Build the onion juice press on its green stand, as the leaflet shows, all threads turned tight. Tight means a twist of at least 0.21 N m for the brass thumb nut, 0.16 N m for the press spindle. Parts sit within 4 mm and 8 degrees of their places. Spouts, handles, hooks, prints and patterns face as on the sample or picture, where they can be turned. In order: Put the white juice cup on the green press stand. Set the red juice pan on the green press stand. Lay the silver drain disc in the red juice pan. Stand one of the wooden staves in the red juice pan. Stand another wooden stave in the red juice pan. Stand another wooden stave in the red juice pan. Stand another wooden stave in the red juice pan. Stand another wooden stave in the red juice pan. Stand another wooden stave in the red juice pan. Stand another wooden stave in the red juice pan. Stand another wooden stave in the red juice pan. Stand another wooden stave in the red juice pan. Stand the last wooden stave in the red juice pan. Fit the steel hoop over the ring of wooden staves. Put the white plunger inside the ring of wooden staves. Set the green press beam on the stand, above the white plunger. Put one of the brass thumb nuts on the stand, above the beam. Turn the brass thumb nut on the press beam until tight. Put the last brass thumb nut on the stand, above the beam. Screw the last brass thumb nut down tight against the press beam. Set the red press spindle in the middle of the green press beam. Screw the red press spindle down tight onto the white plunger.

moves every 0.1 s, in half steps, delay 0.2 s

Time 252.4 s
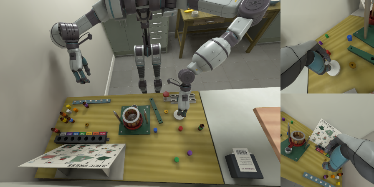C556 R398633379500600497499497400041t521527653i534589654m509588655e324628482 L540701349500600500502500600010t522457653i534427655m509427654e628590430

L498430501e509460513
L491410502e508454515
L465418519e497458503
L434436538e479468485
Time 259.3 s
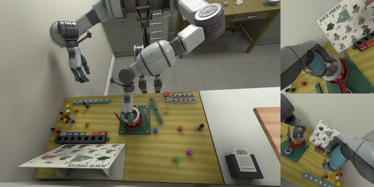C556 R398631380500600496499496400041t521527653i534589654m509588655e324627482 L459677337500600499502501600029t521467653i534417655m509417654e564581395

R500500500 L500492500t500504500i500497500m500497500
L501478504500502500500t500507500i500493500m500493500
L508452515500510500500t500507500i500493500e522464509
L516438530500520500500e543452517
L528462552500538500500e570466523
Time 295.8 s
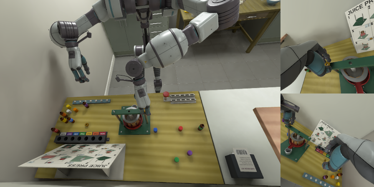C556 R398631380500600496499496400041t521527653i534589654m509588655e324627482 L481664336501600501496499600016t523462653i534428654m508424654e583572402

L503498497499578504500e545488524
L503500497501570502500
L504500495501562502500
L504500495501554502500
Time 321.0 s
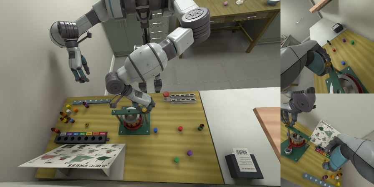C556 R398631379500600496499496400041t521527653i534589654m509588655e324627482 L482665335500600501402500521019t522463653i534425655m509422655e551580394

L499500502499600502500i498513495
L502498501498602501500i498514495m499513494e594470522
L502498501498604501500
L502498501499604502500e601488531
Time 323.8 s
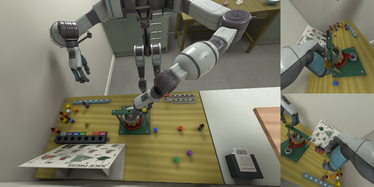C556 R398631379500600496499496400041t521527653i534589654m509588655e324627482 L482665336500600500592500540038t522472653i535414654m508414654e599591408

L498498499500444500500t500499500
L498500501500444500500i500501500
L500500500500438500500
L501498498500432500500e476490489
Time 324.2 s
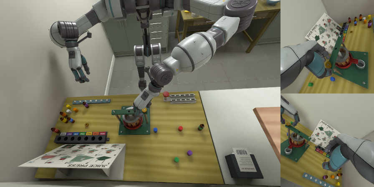C556 R398631380500600496499496400041t521527653i534589654m509588655e324627482 L482665336500600501567499574041t522473653i534411654m509411654e598582408

L500500500500426500500
L498500499501416498500e445494475
L498502499501404498500
L498498499501396496500e409498464
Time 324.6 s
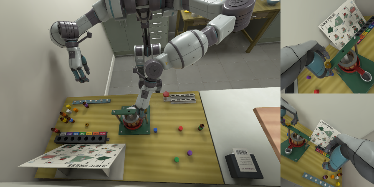C556 R398631380500600496499496400041t521527653i534589654m509588655e324627482 L482665336498600501513499599041t522473653i534411654m509411654e591581404

L500502500501394496500
L498500499501396496500e395510466
L499502502503396497500t500498500i500501500m500501500
L499502502504396495500t500495500i500505500m500505500e392508476
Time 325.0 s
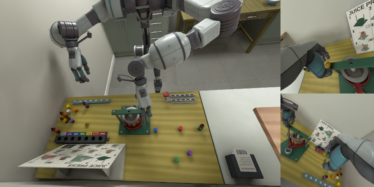C556 R398631380500600496499496400041t521527653i534589654m509588655e324627481 L482664336498600500449499586041t522473653i534411654m509411654e573583397

L499502502504400495500e396498483
L498498501503414497500t500496500i500505500m500505500e413488490
L499500504503432497500t500496500i500505500m500505500e433488494
L501500504503460497500t500496500i500505500m500505500
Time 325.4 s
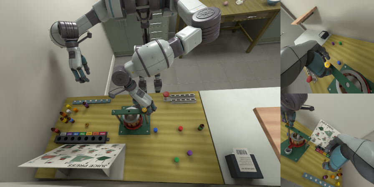C556 R398631379500600496499496400041t521527653i534589654m509588655e324627481 L482665335498600499404499529032t522469653i534416654m509416654e554583394

Lt499496500i500505500m500505500
Lt499496500i500505500m500505500
Lt499500500i500505500m500505500
L500500500500504500500t500495499i500502499m500502499
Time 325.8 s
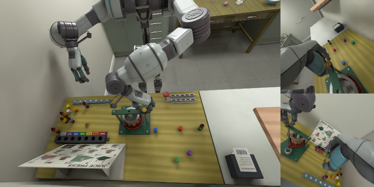C556 R398631380500600496499496400041t521527653i534589654m509588655e324627482 L482664336500600500400500505022t522465653i534422655m509422655e549582393

L498500499500526500500t501485496i499505498m500505497
L498500499500552500500t502475492i498510496m499509495
L500500500500578500500t503473491i498511496m499512495e553464510
L502500499499594502500i498512496m500513495
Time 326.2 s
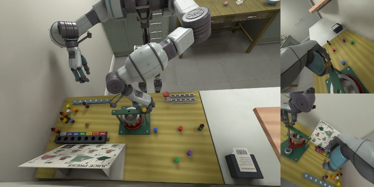C556 R398631380500600496499496400041t521527653i534589654m509588655e324627482 L482665336500600501403500524018t522462653i534424654m509423654e552581394

L502498499499602502500t502476492e586464520
L501498498498604501500t501476492
L501500498498604501500e598482528
L501500496499604502500
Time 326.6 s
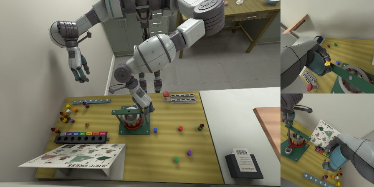C556 R398631380500600496499496400041t521527653i534589654m509588655e324627482 L482665336501600501444500583016t523461653i534425654m509424654e569574398

L499500496499604502500e596498533
L501500496499600504500
L499500496499590504500e566498530
L499500496499578504500e539484522
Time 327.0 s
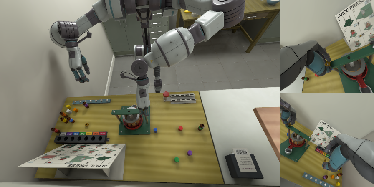C556 R398631380500600496499496400041t521527653i534589654m509588655e324627482 L482665336501600501516499599016t523461653i534426654m509424654e588573404

L499500498499568502500
L499500498501560502500
L499500496501554502500t499475491i498510497
L499500496499550504500
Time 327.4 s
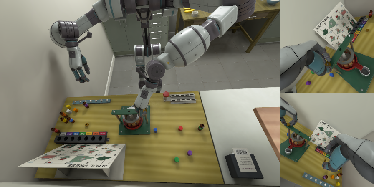C556 R398631380500600496499496400041t521527653i534589654m509588655e324627482 L482665336501600500559499581016t523461653i534426654m509424654e594571408

L497500495499550504500e517554499
L497500495501552502500e518590497
L497500495502556501500e512614495
L497500495499558502500e499618496
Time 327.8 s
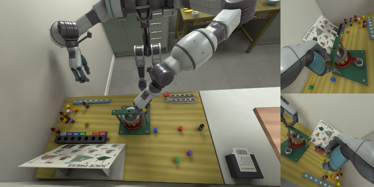C556 R398631380500600496499496400041t521527653i534589654m509588655e324627482 L482665336500600500585500553016t523461653i534426654m509424654e597582408

L499502498499558502500t499485496i498506498m500507497e483600493
L499502498502558501500t500497500i500501500m500501500
L497502497502550501500t500501500i500500499m500499500
L499502498502528501500t500501500i500500499
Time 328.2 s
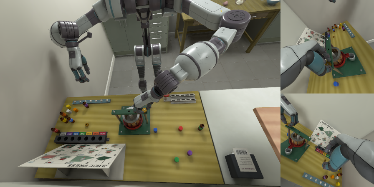C556 R398631380500600496499496400041t521527653i534589654m509588655e324627482 L482665336500600500600500507017t523462653i534424654m509424655e595601406

L498502499502498501500i500499500m500498500
L500500500502468501500t499500499
L500500500500448500500t499503499i500496500m500496500e533470514
L500500500500440500500t499507500i499491500m500492500e531444514
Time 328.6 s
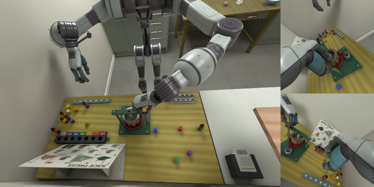C556 R398631379500600496499496400041t521527653i534589654m509588655e324627482 L482665336500600500600500501021t524465653i535423654m509423654e594603406

L498498499500440500500t498510500i500487500m500490500
L498498501500440500500t499506500i499492500e516440509
L499500502499442502500t499502500e506438506
L500498500499444502500t500499500
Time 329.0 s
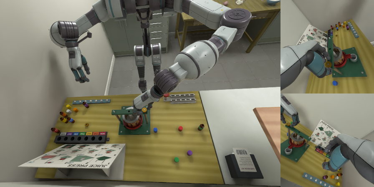C556 R398631380500600496499496400041t521527653i534589654m509588655e324627482 L482665336500600501590500543040t522473653i534412654m509414655e599591408

L500500500500444500500e490456499
L499502502501442498500
L498498499500436500500
L499500498500432500500
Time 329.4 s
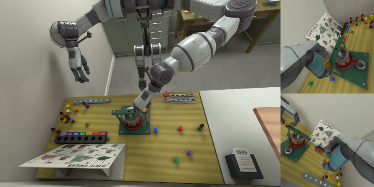C556 R398631380500600496499496400041t521527653i534589654m509588655e324627482 L482665336499600501561500580041t522473653i534411654m509412655e598582408

L500502500501424498500e458496479
L500500500501410498500
L499498498499400498500e419496465
L498500499501396496500
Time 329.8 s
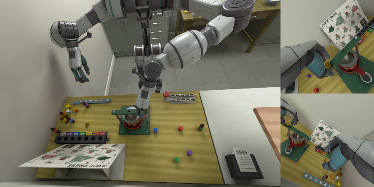C556 R398631380500600496499496400041t521527653i534589654m509588655e324627482 L482665336498600501508499600041t522473653i534411654m509412655e590582404

L498500499501396496500e396504464
L498502501501396496500
L499500502503396497500t500498500i500501500m500503500e395520472
L501504502506396495500t500496500i500503500m500505500e394504478
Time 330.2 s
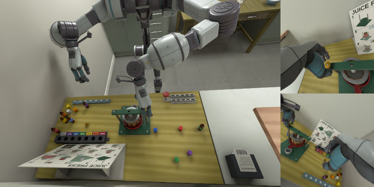C556 R398631380500600496499496400041t521527653i534589654m509588655e324627481 L482665335498600500444499583041t522473653i534411654m509412655e571583397

L499500502504402495500t500496500m500505500e402496485
L497500503503418497500t500496501i500503501m500505500e417488492
L497500503503442497500t500497500i500503500m500505500e441490495
L499498502503470497500t499496500i500504500m500505500
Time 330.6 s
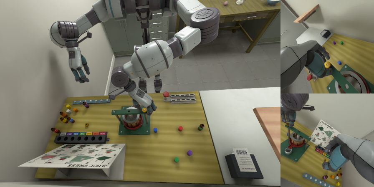C556 R398631379500600496499496400041t521527653i534589654m509588655e324627481 L482665335498600500403499525033t522469653i534414654m509417655e553583394

L501500502t499495500i500505500m500501500
L502500501500500500500i500504500
Lt500496500i500505500
Lt501500500i500505500
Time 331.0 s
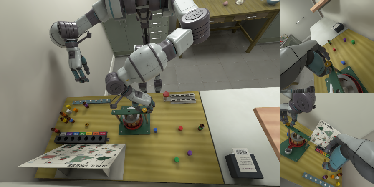C556 R398631380500600496499496400041t521527653i534589654m509588655e324627482 L482664336500600500400500506024t521464654i534419655m509420655e549583393

L498500499500510500500i500505500
L500500500500532500500i500505500
L500500500500560500500t500495499i500501499m500502499e538472507
L500500500500584500500t501485496i499505498m500507497
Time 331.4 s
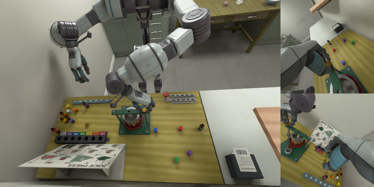C556 R398631380500600496499496400041t521527653i534589654m509588655e324627482 L482665336500600500401500511022t522464654i534424655m509420655e551582394

L499498502500598500500t502476492i498510496m499511495e576462517
L501500502499602502500t502473491i498512496m499512496
L504498501499604502500t501475491m499512496e599474526
L506500500499604502500t500476492
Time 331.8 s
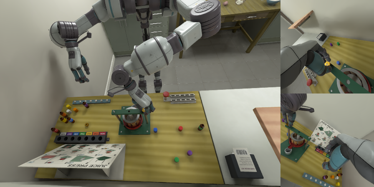C556 R398631380500600496499496400041t521527653i534589654m509588655e324627482 L481665336501600501426500568016t524460653i533426654m509422654e565575397

L506500500499604502500i498508497m500512495e603492533
L506502500499602504500t498477492
L507504498499598504500t497481493i499505498m500511495e584504534
L506510495499586502500t499487495m500509496e557494526
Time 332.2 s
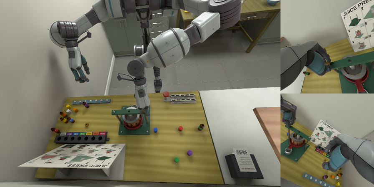C556 R398631380500600496499496400041t521527653i534589654m509588655e324627482 L481664336501600501494499600008t525455652i533431652m508423654e585572403

L506510495499574502500e536488519
L504510493499566502500t499485494e526496512
L504510493499558502500
L504508493499554502500t499483494i499504499m500510496
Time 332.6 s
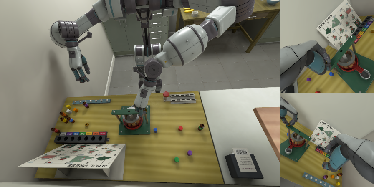C556 R398631380500600496499496400041t521527653i534589654m509588655e324627482 L481664337500600501552499585006t526453651i533431652m508423654e593570407

L502508492499552502500t499482493i499505498
L502508492500552500500m500510495e517572499
L500510492500554500500e518606497
L500510492499556502500e507622496
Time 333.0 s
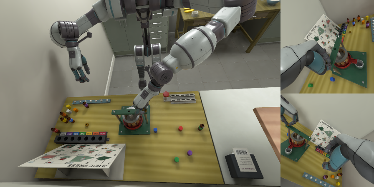C556 R398631380500600496499496400041t521527653i534589654m509588655e324627482 L482664337500600500582500558005t526453651i533432652m508423654e597578408

L502510492499556502500t498482493e494618494
L502510492499558502500t497487495i499501499m500507496e478592491
L500510492500560500500t495502500i500492501m500498499
L498510491500544500500t495516502i501484502m500490500
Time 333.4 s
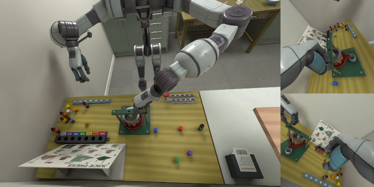C556 R398631380500600496499496400041t521527653i534589654m509588655e324627482 L482664337500600500598500520006t527453651i533431652m509423654e596600406

Lt494520502i501483502m501489501
L499510496500484500500t494521502i501487501
L501506498500458500500t495515501i500495501
L501496502499444502500t499504500e535450515
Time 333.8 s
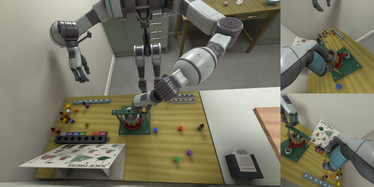C556 R398631380500600496499496400041t521527653i534589654m509588655e324627482 L482665336500600500600500496034t523468653i534415654m509413654e593603405

L501496504499440502500t501498500
L499498502499438502500t501496500
L498504501502440501500e512446508
L499502498502442501500e499434502
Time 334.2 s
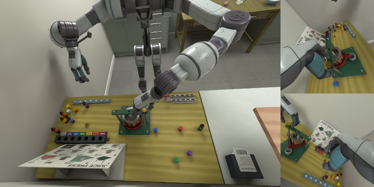C556 R398631380500600496499496400041t521527653i534589654m509588655e324627482 L482665336500600500591500542042t521474653i534411655m509412654e599593408

L499500498500444500500
L499500502500444500500
L499500502500440500500e485482493
L500500500498434499500
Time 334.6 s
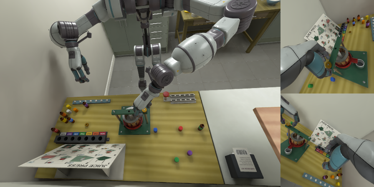C556 R398631379500600496499496400041t521527653i534589654m509588655e324627482 L482665336500600501566499575041t521473653i534411655m509412654e598583408

L498500499498430499500
L498502499501420498500e451498477
L499502498501406498500e428492468
L496500499501398498500
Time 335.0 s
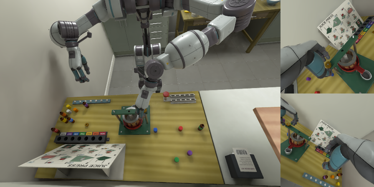C556 R398631380500600496499496400041t521527653i534589654m509588655e324627482 L482665336499600501519499598041t521473653i534411655m509412654e592582405

L498502501501396498500e402506464
L500500500501396496500
L500500500503396497500i500502500e394516470
L499506502505396497500t500496500i500505500m500504500e393516474
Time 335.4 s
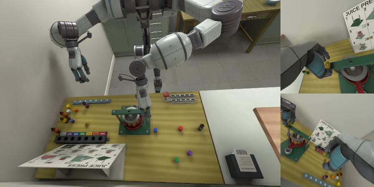C556 R398631380500600496499496400041t521527653i534589654m509588655e324627481 L482665335498600500455499589041t521473653i534411655m509412654e574583398

L499502502504396495500i500506500m500505500e395500481
L499500502504408495500t500496500i500506500m500505500e408496487
L497500503503426497500t500496500i500506500m500505500e425490492
L499500504502452499500t500496500i500506500m500505500
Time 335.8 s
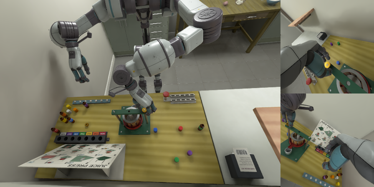C556 R398631379500600496499496400041t521527653i534589654m509588655e324627481 L482665335498600500406499534033t521470653i534417655m509416654e555584394

L501498502502480499500t500496500i500506500m500505500
L501502502t500496500i500506500m500505500
Lt500496500i500501499m499500500
Lt500497500i500503499m499501500
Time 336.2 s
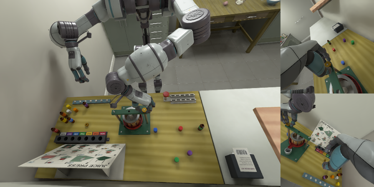C556 R398631380500600496499496400041t521527653i534589654m509588655e324627482 L482665336499600500400499505022t521465653i534424655m509421654e549584393

L498502501500518500500t501487497i499508498m499506498e508486502
L500500500500544500500t502478493i498513496m500511495
L500500500500570500500t502475491i497515494m500512494
L500500500498590499500t502475491i497516494m499514494e567466512
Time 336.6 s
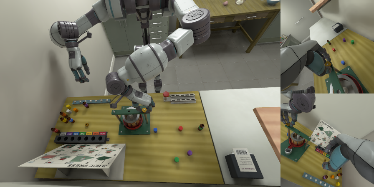C556 R398631379500600496499496400041t521527653i534589654m509588655e324627482 L482665335500600501402499520018t522462653i534426655m509423654e552581394

L499498502498602501500i497515495
L501498502499604502500i497514496e595468525
L502500501499604502500i497512496
L502500501499604502500e601488531
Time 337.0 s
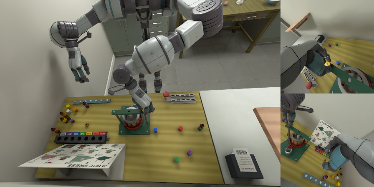C556 R398631380500600496499496400041t521527653i534589654m509588655e324627482 L481665336500600501432500573015t522461652i534428654m508423654e567574397

L504502501499604502500
L504502499499602502500e592502534
L507504498499594504500t499483495i498508497
L505508497499580504500t500485495i499507497m500512495e549490523
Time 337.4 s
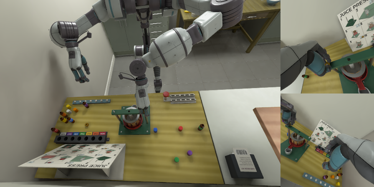C556 R398631380500600496499496400041t521527653i534589654m509588655e324627482 L481664336501600501501499600005t524454650i533433653m508424654e586573404

L505508497499570502500e528484517
L504508495500564500500t500483494i498507497m500512495e520496510
L504508495499556502500e517512507
L506508494499552502500
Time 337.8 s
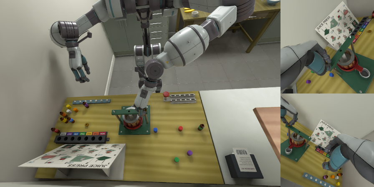C556 R398631380500600496499496400041t521527653i534589654m509588655e324627482 L481664337501600501561499579004t525455651i533434652m508425654e593570407

L504508493499552502500e519552499
L504510493499552502500e521590498
L504510493499554502500e518616497
L503510490500556500500e502620494
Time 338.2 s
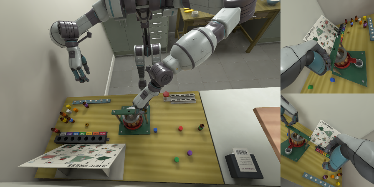C556 R398631380500600496499496400041t521527653i534589654m509588655e324627482 L481664337500600500584500554004t525454651i533434653m508425654e597580408

L503510490500558500500t499483494e486610492
L503510490500560500500t497492497i500499499m501505497
L502512492499556502500t496508501i501487501m501494499
L500512492499532502500t495518502i501480502m501487500
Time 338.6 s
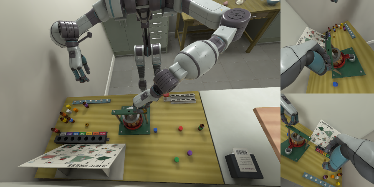C556 R398631380500600496499496400041t521527653i534589654m509588655e324627482 L482664337500600500599500515004t526454651i533433653m508425654e595601406

L500510494500504500500t495520502i502480502m501486501
L501510496501474498500t495520503i500488501
L501502498500452500500t497509501i500496500m500497500e531468514
L502494501499440502500t500501500i499500500e535444517
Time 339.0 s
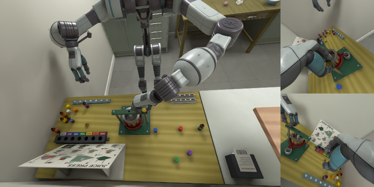C556 R398632379500600496499496400041t521527653i534589654m509588655e324627481 L482666336500600500600500503041t521473653i534411654m509411654e594603405

L501496502499438502500t501497500
L499500504501440502500t501497500e518446510
L498504499502440501500
L499500498500442500500t500499500e498438501
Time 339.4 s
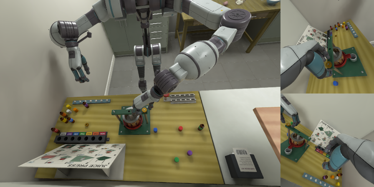C556 R398631380500600496499496400041t521527653i534589654m509588655e324627482 L482665336500600500591500541043t521474653i533411654m509411654e599592408

L498500499500444500500
L499500502500444500500
L501502502500438500500
L501500498498432499500e474490488
